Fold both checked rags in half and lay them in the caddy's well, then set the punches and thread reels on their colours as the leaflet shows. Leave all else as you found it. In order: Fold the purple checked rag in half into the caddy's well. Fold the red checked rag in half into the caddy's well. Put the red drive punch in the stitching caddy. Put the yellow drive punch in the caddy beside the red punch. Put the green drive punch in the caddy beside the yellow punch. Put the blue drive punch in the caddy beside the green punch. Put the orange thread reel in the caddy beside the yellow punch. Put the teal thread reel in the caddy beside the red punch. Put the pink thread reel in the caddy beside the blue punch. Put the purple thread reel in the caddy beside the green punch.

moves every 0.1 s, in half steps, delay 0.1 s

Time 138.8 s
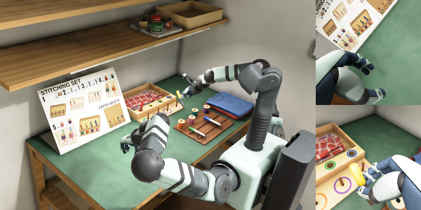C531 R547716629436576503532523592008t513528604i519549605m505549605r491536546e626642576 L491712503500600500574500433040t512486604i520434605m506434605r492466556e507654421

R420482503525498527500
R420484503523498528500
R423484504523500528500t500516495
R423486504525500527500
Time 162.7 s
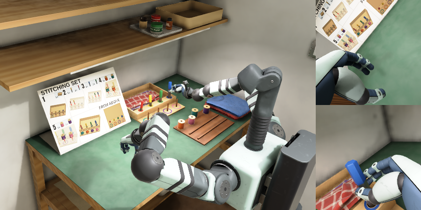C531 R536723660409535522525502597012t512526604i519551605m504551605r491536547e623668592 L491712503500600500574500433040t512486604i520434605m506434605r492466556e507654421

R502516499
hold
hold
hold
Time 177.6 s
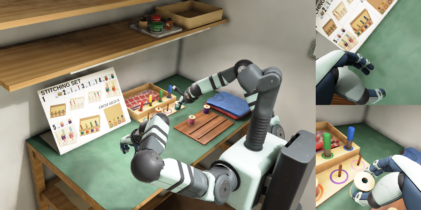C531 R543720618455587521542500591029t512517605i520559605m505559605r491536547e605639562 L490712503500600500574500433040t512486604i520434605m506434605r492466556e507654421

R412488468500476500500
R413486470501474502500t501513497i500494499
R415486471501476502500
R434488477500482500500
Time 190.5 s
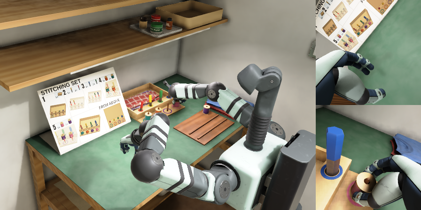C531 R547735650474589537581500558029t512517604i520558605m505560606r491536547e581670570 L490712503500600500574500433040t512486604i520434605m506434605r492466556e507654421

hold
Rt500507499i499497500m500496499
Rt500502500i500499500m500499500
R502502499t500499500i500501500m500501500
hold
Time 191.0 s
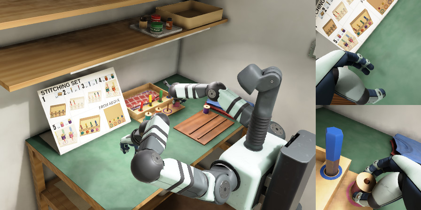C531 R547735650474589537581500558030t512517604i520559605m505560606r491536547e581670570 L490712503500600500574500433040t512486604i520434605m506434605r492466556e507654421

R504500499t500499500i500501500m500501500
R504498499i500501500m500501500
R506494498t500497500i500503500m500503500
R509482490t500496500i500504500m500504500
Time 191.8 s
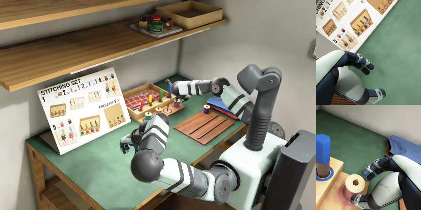C531 R551730646474589537582500557040t512512605i520564605m505566606r491535548e585662569 L490712503500600500574500433040t512486604i520434605m506434605r492466556e507654421

R593478458503516501500t500499500r500499505
R600484460501518502500
R598486459501518502500r500500503
R600486458503520501500e556456490
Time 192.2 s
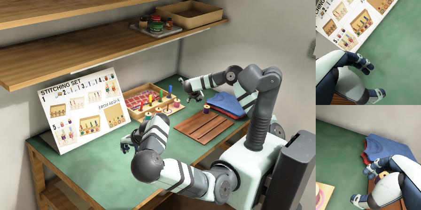C531 R569724637477588542588500548042t513512605i520567605m505567605r491534554e599647568 L491712503500600500574500433040t512486604i520434605m506434605r492466556e507654421

R594488460503518501500e547460483
R569502473503514501500
R541518490500510500500
R519518500
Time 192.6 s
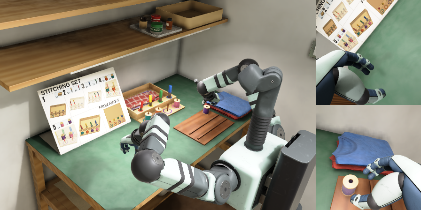C531 R588722629481586547593500537042t513512605i520567605m505567605r491534556e610639566 L491711503500600500574500433040t512486604i520434605m506434605r492466556e507654421

hold
hold
hold
hold
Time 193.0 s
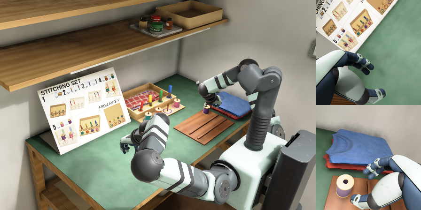C531 R590724629483587546594500535042t513512605i520567605m505567605r491534556e610640568 L490712503500600500574500433040t512486604i520434605m506434605r492466556e507654421

hold
R500500500
R500500500
R500500500
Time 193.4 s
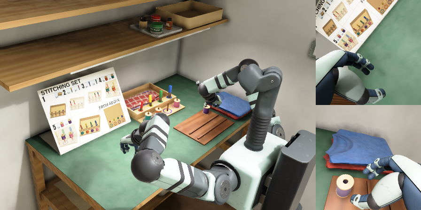C531 R590724629483587546594500535042t513512605i520567605m505567605r491534556e610640568 L491712503500600500574500433040t512486604i520434605m506434605r492466556e507654421

hold
hold
R502512512
R502528525
R501540533503500501500
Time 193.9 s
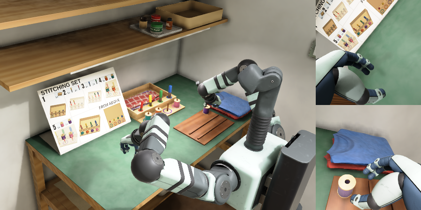C531 R590726631483587546594500535042t513512605i520567605m505567605r491534556e610641568 L491712503500600500574500433040t512486604i520434605m506434605r492466556e507654421

R500542536
R497536529
R497524516
R500510506
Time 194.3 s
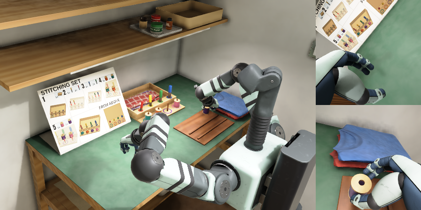C531 R589735638482586547594500535042t513512605i520567605m505567605r491534556e606647574 L491712503500600500574500433040t512486604i520434605m506434605r492466556e507654421

hold
hold
Rt500502500i500498500m500499500
Rt500505500i500495500m500496500
Rt500505500
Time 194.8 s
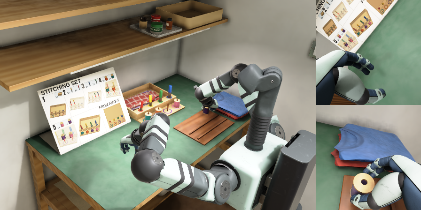C531 R589735638482586547594500535041t513512605i520566605m505566605r491534556e606649575 L491712503500600500574500433040t512486604i520434605m506434605r492466556e507654421

Rt500505500i500495500m500496500
Rt500504500i500495500m500496500
Rt500504500i500495500m500496500
Rt500500499i499499500m501500500
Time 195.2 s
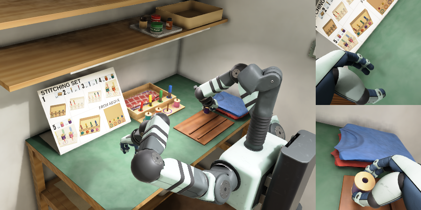C531 R589735638482586547594500535032t513517605i521561605m505562605r491534556e606648574 L491712503500600500574500433040t512486604i520434605m506434605r492466556e507654421

Rt500506499i499498500m500499500r500500499
Rt501511498i499496499m500497499r500500497
Rt501514497i499494498m500495498
Rm500494498
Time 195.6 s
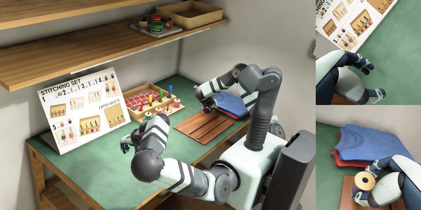C531 R589735638482586547594500535030t513518604i520560606m505561605r491534554e606648574 L491712503500600500574500433040t512486604i520434605m506434605r492466556e507654421

Ri499492498m500494498r500500498
Rr500500498
Rr500500498
Rm500494499r500500498
R502496499
R502484499r500501498
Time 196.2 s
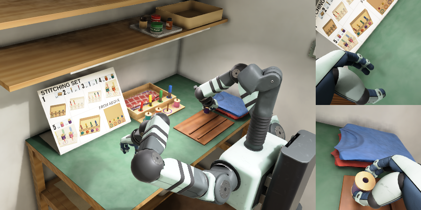C531 R589735638482586547594500535029t512518604i520560605m505561605r491534550e606648575 L491712503500600500574500433040t512486604i520434605m506434605r492466556e507654421

R499468498500498500500
R490450495500496500500
R475442494500492500500r500501498
R449454489500484500500
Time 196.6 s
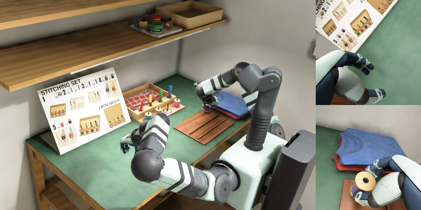C531 R588729638481586547593500537029t512518604i520560605m505561605r491535549e607645572 L491712503500600500574500433040t512486604i520434605m506434605r492466556e507654421

R424470485500476500500
R412480485500472500500
R407484484500470500500
R405486483500470500500
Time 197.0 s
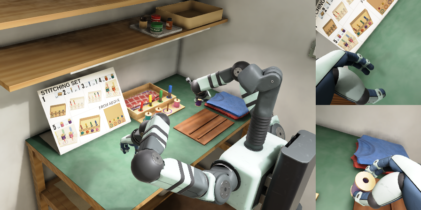C531 R573722636474586543586500551029t512518604i520560605m505561605r491536547e603643566 L490712503500600500574500433040t512486604i520434605m506434605r492466556e507654421

R407484483500470500500
R407482483500470500500
R412484485500472500500
R428488488500476500500
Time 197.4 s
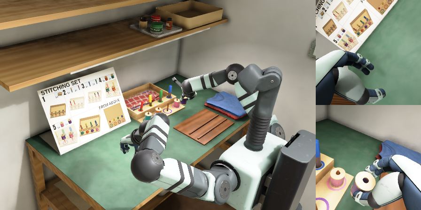C531 R551718632466587536573500569029t512518604i520560605m505561605r491536547e595644562 L490712503500600500574500433040t512486604i520434605m506434605r492466556e507654421

R450492492501484502500
R479496495501492502500
hold
hold
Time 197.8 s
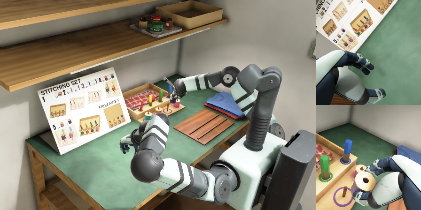C531 R539717630462587532563500578029t512518604i520560605m505561605r491536547e591646560 L490712503500600500574500433040t512486604i520434605m506434605r492466556e507654421

hold
R503498501
hold
R499500504
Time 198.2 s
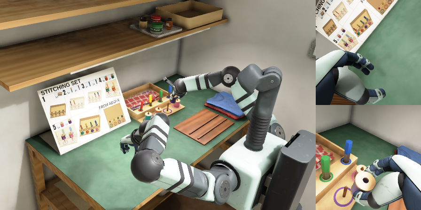C531 R539717630461587532563500578029t512518604i520560605m505561605r491536547e591646560 L490712503500600500574500433040t512486604i520434605m506434605r492466556e507654421

R493502511497500499500
R486506520497500497500
R478512527497500497500
R477518525
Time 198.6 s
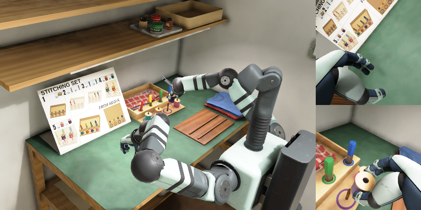C531 R536718633463588530563500578029t512518604i520560605m505561605r491536547e589649560 L491712503500600500574500433040t512486604i520434605m506434605r492466556e507654421

R487524517499500498500i500493499
R498530507
R503534501
R504542499
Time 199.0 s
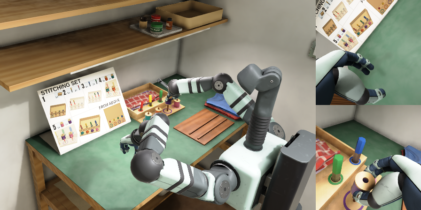C531 R534724636464589529563500578029t512518604i521560605m505561605r491536547e584656562 L490712503500600500574500433040t512486604i520434605m506434605r492466556e507654421

R502546499
R503542501
R503532501
R502518499
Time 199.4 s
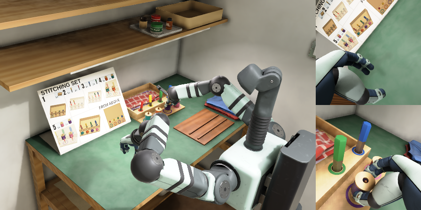C531 R533734636464589529563500578029t512518604i521560605m505560605r491536547e583660564 L490712503500600500574500433040t512486604i520434605m506434605r492466556e507654421

hold
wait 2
R504500501t501507499i499497499m500497499
Rt500499500i500499500m500499500
Ri500501500m500501500
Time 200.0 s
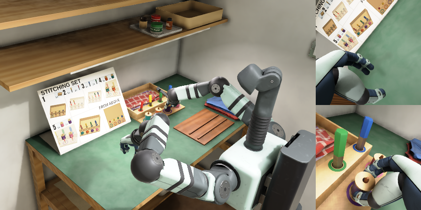C531 R534735636464588529563500578030t512518604i521560605m505561605r491536547e582661565 L490712503500600500574500433040t512486604i520434605m506434605r492466556e507654421

R502500499
R502498499t500500499i500501500m500502500
R504496499t500499500i500502500
R510484492t500496500i500504500m500504500
R521472486
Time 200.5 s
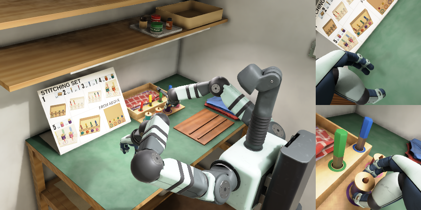C531 R534735636464589529563500578034t512515604i521562605m505563605r491536547e582661565 L490712503500600500574500433040t512486604i520434605m506434605r492466556e507654421

R539456478t500498500i500504500r500499503
R556448472i499502500r500499504
R573448467t501497500i499504500m500504500r500499504
R584456468t501493500i499507500m500507500r500499505
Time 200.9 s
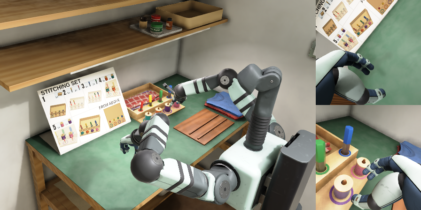C531 R543725631464588530563500578041t512513604i520566605m505566605r491535550e590651563 L490712503500600500574500433040t512486604i520434605m506434605r492466556e507654421

R591462469t500491501i500509500m500509500r500499504
R591464469r500500503
R593462469t500496500r500500502
R593462469
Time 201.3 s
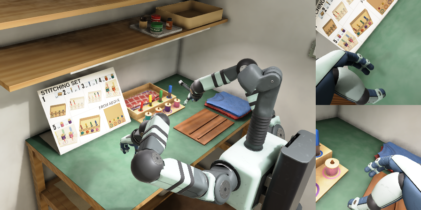C531 R562717624463588530563500578058t512504605i520575605m505575605r491534554e607637561 L490712503500600500574500433040t512486604i520434605m506434605r492466556e507654421

R591464469
R587466471
R570472475
R551480482
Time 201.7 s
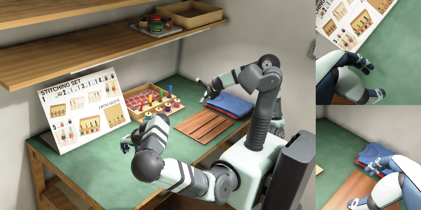C531 R581709617463588530563500578060t513503604i520575605m505575605r492534555e626628556 L491712503500600500574500433040t512486604i520434605m506434605r492466556e507654421

R526488491
hold
hold
hold
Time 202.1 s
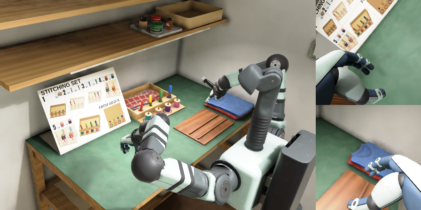C531 R586707616464588529563500578060t513503604i520575605m505575605r492534555e633627553 L491712503500600500574500433040t512486604i520434605m506434605r492466556e507654421

hold
hold
hold
hold
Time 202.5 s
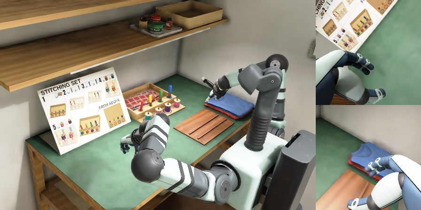C531 R586707616464588529563500578060t513503604i520575605m505575605r492534555e633627553 L491712503500600500574500433040t512486604i520434605m506434605r492466556e507654421

hold
R502500499
hold
hold
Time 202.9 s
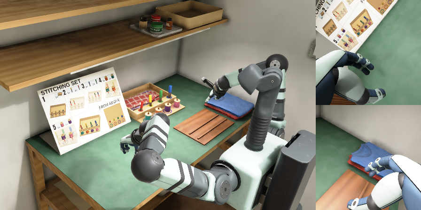C531 R586707616464588529563500578060t513503604i520575605m505575605r492534555e633627553 L491712503500600500574500433040t512486604i520434605m506434605r492466556e507654421

done
